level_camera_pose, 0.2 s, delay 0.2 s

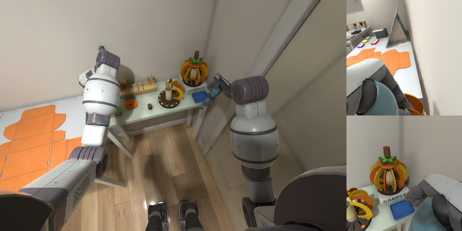R 164 546 433, -47 88 9, 41 12 91, 119, tips 21 -14 152, 30 130 154, 6 130 155. L -461 630 575, -23 93 28, 87 7 50, 0, tips 21 -47 153, 25 -64 155, 9 -54 89. Base. Camera 758, 0 86 51, 100 0 0
R541637358453588509541512591119t500500500i500500500m500500500 L385658394477593528587507550000t500500500i500500500m500500500 B500500500

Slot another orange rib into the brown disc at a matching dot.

L385650394476593528587507550001t503484494i502513494m500500495
